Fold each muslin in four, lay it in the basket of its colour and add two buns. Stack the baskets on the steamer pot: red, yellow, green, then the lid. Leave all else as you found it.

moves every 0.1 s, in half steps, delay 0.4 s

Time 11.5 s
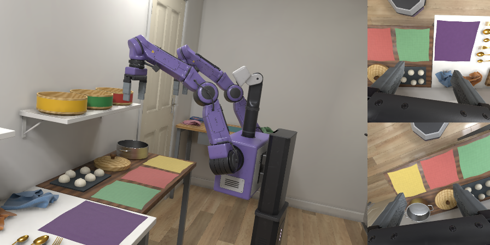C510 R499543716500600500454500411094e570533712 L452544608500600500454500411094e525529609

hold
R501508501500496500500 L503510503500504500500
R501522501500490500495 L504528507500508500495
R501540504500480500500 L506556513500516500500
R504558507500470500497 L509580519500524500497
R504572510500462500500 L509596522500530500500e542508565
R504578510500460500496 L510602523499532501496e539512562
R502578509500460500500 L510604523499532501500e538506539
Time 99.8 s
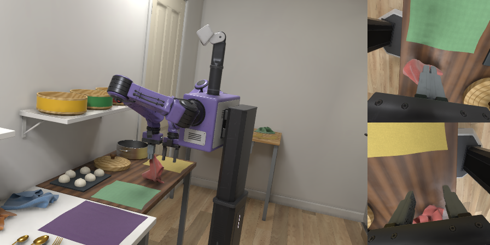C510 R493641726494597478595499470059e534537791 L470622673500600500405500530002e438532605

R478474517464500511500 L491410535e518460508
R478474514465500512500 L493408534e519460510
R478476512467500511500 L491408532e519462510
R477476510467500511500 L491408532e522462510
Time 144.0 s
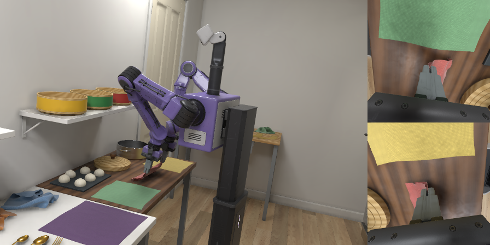C510 R485645730481598507594520471002e507510747 L468645677480598507407479529002e443524637

R526538490501500507500 L527538492
R522532494 L523532493
R514520495 L516520497
R509510498 L509510498
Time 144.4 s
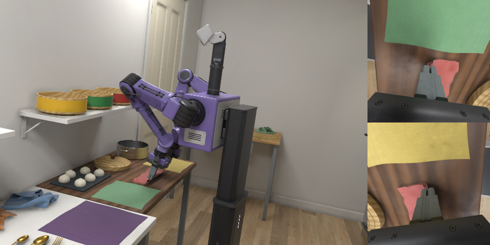C510 R490652728473596509591528471002e505523760 L473652676473596509409471528002e443532646

hold
hold
hold
R506500497500500494510 L506500497499500496510
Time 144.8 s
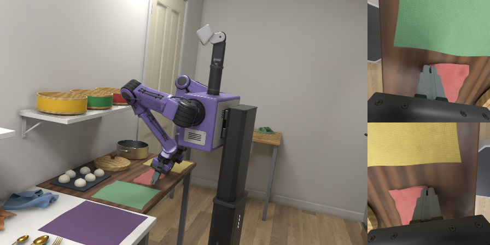C510 R493658727471595509591531471002e503532763 L477658675471595510409469528002e444540652

R513500496498500489531 L512500495496500490531e490500482
R523498493494500478500 L522498491493500480500e487494474
R529496490492500473504 L529496490492500473503
R533490489490500468500 L533490489490500468500
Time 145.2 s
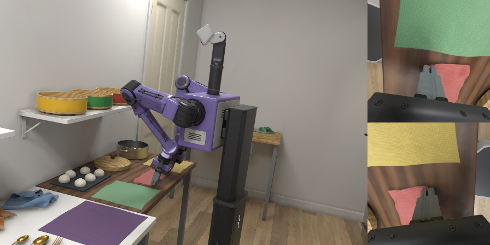C510 R494658727471595509591531471002e503532763 L477658675471595510409469528007e444540652

R532484490490500468506 L533484489490500468506
R522466494492500473500 L522466494492500473500
R508452503493500480500e513414410 L508452503493502480505
R500450518e521418416 L498454513496510487500
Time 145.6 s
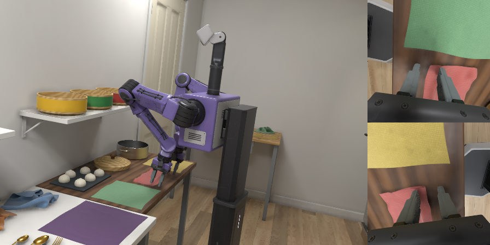C510 R498657726483598506594518471036e503529760 L481657673483598506406482529036e442539648

R498458537497500494500e522436429 L493466519499522493504
R500472554 L492482524500534497500
R499482568 L490490528499542499504
R500488575 L490496531499546501500
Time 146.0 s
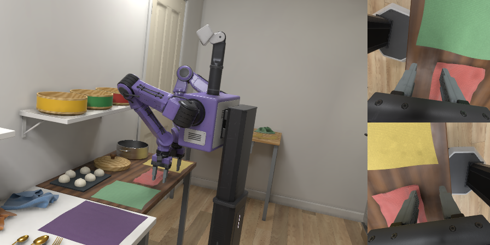C510 R501651725498600501595502470042e503517749 L484651673498600501405498531047e441533643

R502490577 L488496532499546501504e504500510
R502488577 L490498531500546500500
R502488574 L490498531500546500504
R502488574 L490498531500546500500
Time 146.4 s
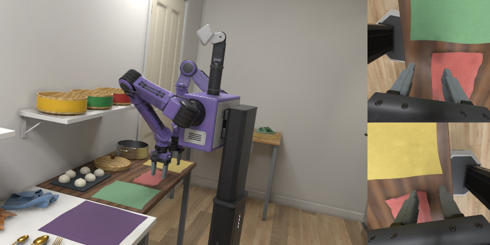C510 R501646735500600500595500470042e507508741 L483648677500600501413500549055e443528642

R502490574 L491498532500546500504
R502490577 L490498533500546500500
R502488577 L491500532500546500504e496514504
R503488575 L488500532500546500500e494518503
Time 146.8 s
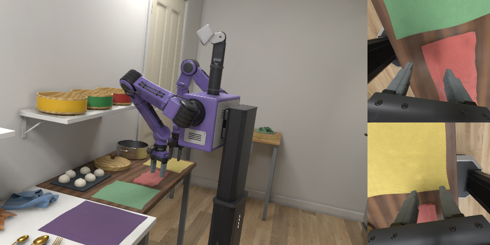C510 R501644748500600500595500470042e509506740 L481647682500600500430500571063e443528643

R502488574 L490500531500544500505e493520501
R502488574 L488498532500544500500e497514503
R500488575 L490498533500546500504e497512503
R500488575 L491498532500546500500e497512503
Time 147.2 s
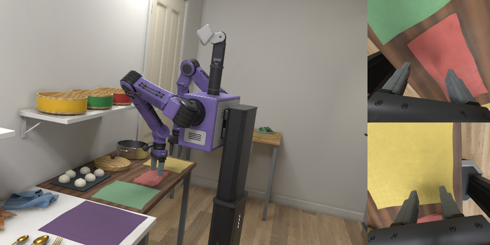C510 R501642761500600500595500470042e508506740 L479647688500600500453500588071e444529645

R500488575 L491498532500546500504
R500490575e497512527 L491498532501546499500
R500488575500500500497e500512530 L488500532500546500504
R502490574e501512531 L488498532501546501500
